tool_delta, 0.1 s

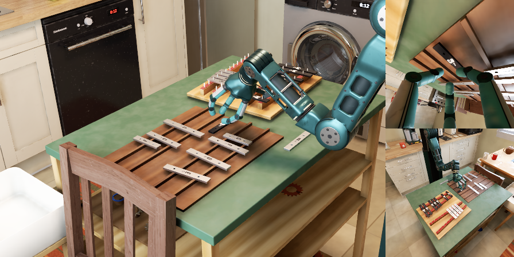R 48 747 1435, -53 83 15, -31 -3 -95, 30, tips 0 -23 153, 20 12 153, -20 12 153. Base. Camera 802, -2 48 87, 100 5 0

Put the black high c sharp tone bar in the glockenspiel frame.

R490508497484473537500i500500500m500500500 B500500500
